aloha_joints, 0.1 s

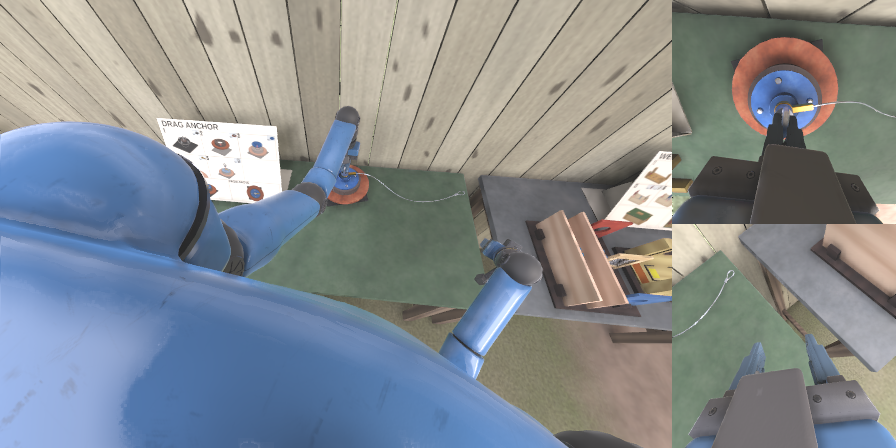R joints 9 1 114 0 -75 0, 564 -293 157, 64 -10 -76, -15 -99 0, 59. L joints 8 41 59 0 -100 7, 660 297 134, 0 0 -100, 26 -97 0, 9. Torso joints 774. Base. Camera 86 31 831, 41 22 -88, 47 -88 0
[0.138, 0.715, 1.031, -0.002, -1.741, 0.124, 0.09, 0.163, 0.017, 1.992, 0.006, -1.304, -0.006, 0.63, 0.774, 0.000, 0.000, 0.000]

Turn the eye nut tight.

[0.137, 0.717, 1.026, 0.000, -1.739, -0.310, 0.06, 0.164, 0.018, 1.989, 0.008, -1.303, -0.008, 0.63, 0.774, 0.000, 0.000, 0.000]
